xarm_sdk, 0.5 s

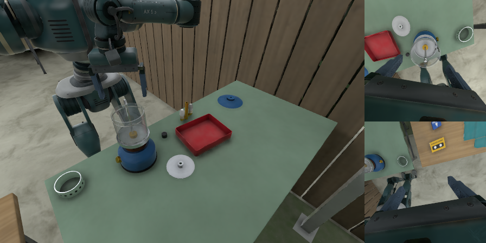R 322 -446 453, 0 0 -100, 0 -100 0, 110. L 408 -16 300, 0 0 -100, -57 -82 0, 110. Base. Camera 858 -179 570, -58 50 -65, 65 76 0
right.set_servo_cartesian([322.5, -446.0, 453.4, 180.0, 0.0, 0.0])
right.set_gripper_position(850)
left.set_servo_cartesian([408.1, -16.4, 299.8, 179.8, 0.1, -34.8])
left.set_gripper_position(850)
base.move(0.0, 0.0, 0.0)

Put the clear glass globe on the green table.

right.set_servo_cartesian([322.5, -446.2, 453.4, 180.0, 0.0, 0.0])
left.set_servo_cartesian([408.1, -16.8, 255.2, 179.7, 0.0, -35.0])
